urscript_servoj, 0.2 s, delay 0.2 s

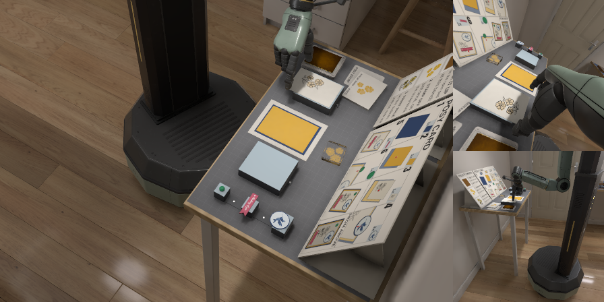R joints -38 -9 119 -43 -105 95, 431 95 889, 20 4 -98, 41 -91 4, 70, tips 19 -5 149, 19 117 150, 8 52 90, -13 48 79. Torso joints 718. Base. Camera 1178 -663 2079, -45 31 -84, 56 83 1
servoj([-0.6712, -0.1655, 2.0844, -0.7439, -1.8364, 1.6526])
rq_move(99)
set_thumb([0.019, -0.005, 0.149])
set_index([0.019, 0.117, 0.150])
set_middle([0.008, 0.052, 0.090])
set_ring([-0.013, 0.048, 0.079])
set_torso([0.718])
set_base([0.000, 0.000, 0.0000])

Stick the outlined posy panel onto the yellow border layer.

servoj([-0.6680, -0.1743, 2.0396, -0.7298, -1.7954, 1.6881])
rq_move(100)
set_base([0.000, 0.000, 0.0004])
